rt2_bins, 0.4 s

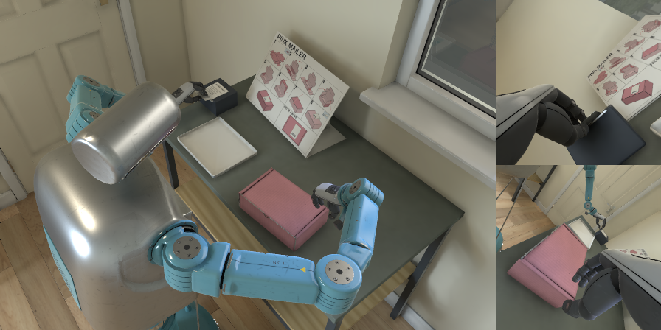R 540 -206 134, 13 5 -99, -2 100 5, 35, tips 15 22 124, 21 71 125, 4 72 125. L 584 518 82, 82 3 -57, -57 -2 -82, 0, tips 16 -41 122, 23 -53 125, 5 -54 125. Base. Camera -104 -682 1173, 41 54 -74, 79 -61 0

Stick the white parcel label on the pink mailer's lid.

0 128 128 128 128 128 128 161 128 128 128 128 128 128 128 128 128 126 127 134 128 128 128 255 128 130 129 128 128 128 128 129 128 128 128 128
